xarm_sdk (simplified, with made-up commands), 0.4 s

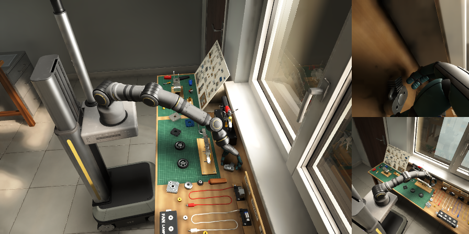R 589 -365 27, -23 -39 -89, 86 -51 0, 57, tips 13 4 105, 20 73 105, 5 73 105. Base. Camera 256 -1003 998, 10 72 -68, 98 -18 -5
arm.set_servo_cartesian([588.6, -365.1, 27.4, 179.9, 26.9, 59.2])
arm.set_gripper_position(601)
arm.move_thumb(12.8, 3.9, 104.7)
arm.move_index(19.7, 73.5, 105.3)
arm.move_middle(5.1, 73.4, 105.3)
base.move(0.0, 0.0, 0.0)

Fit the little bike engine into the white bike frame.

arm.set_servo_cartesian([586.8, -367.7, 15.4, 179.9, 26.9, 59.3])
arm.set_gripper_position(527)
arm.move_thumb(12.8, 6.3, 103.9)
arm.move_index(19.7, 72.8, 105.3)
arm.move_middle(5.1, 72.2, 104.8)
base.move(0.1, -0.1, 0.0)
